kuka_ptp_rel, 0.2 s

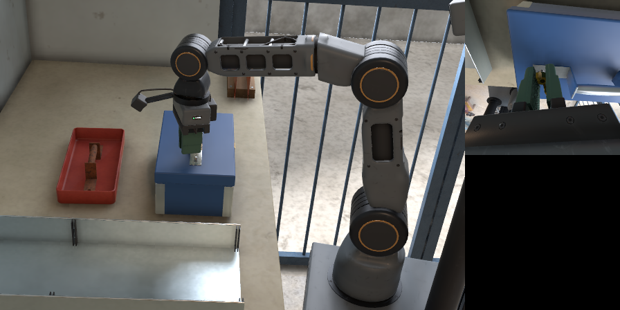R joints 1 3 96 0 81 -27, 452 -6 966, 0 1 -100, 44 -90 -1, 13. Torso joints 296. Base. Camera 212 1094 1648, 12 -84 -53, -98 -18 6

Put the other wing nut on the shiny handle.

PTP_REL {A1 0.31, A2 -1.53, A3 1.75, A4 0.03, A5 -0.33, A6 -4.78}
GRIP(0.0)
